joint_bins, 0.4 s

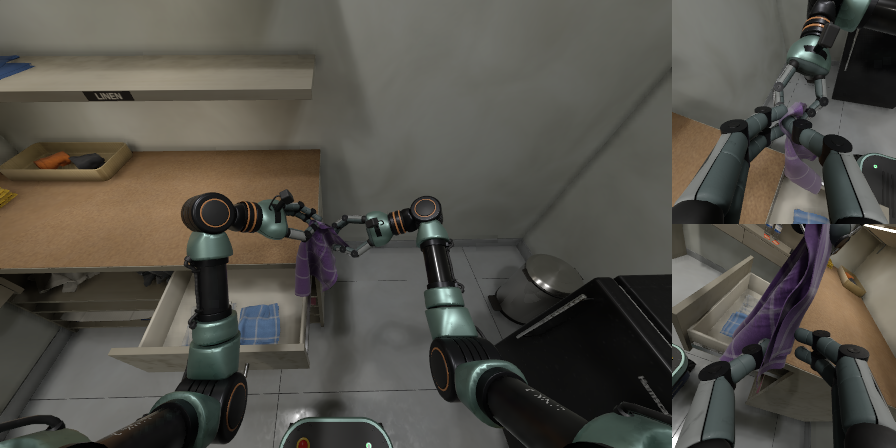R joints 26 -3 80 63 -95 -17, 553 -4 934, 1 91 -42, 85 21 48, 23, tips 0 -20 146, 12 19 146, -12 20 147. L joints 16 -6 119 41 -97 32, 534 52 1022, 42 -71 -56, -91 -34 -25, 0, tips 0 6 146, 12 -4 147, -12 -4 146. Torso joints 705. Base. Head 0 48. Camera 133 0 1465, 67 0 -74, 0 -100 0

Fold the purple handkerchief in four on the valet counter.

128 128 128 128 128 128 16 128 133 128 128 123 128 128 123 128 128 128 128 128 128 128 0 128 128 128 128 128 128 128 128 128 128 128 128 128 128 128
